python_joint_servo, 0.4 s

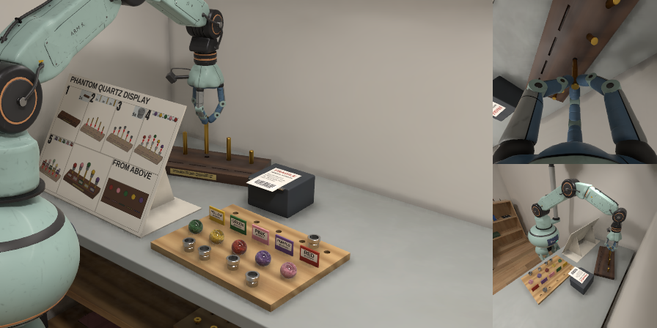R joints -9 52 61 -2 60 -10, 628 106 139, 0 0 -100, 94 34 0, 6, tips 0 -11 145, 10 6 145, -9 5 146. Torso joints 282. Base. Camera -584 -999 683, 72 58 -38, 63 -78 1
arm.servo_j([-0.165, 0.903, 1.056, -0.028, 1.054, -0.170])
arm.gripper.move(0.006)
arm.move_thumb(0.000, -0.011, 0.145)
arm.move_index(0.010, 0.006, 0.145)
arm.move_middle(-0.009, 0.005, 0.146)
torso.move(0.282)
base.move(0.000, 0.000, 0.000)

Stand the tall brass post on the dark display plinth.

arm.servo_j([-0.164, 0.912, 1.051, -0.028, 1.050, -0.171])
arm.gripper.move(0.000)
arm.move_thumb(0.000, 0.003, 0.137)
arm.move_index(-0.007, -0.006, 0.133)
arm.move_middle(0.008, -0.005, 0.135)
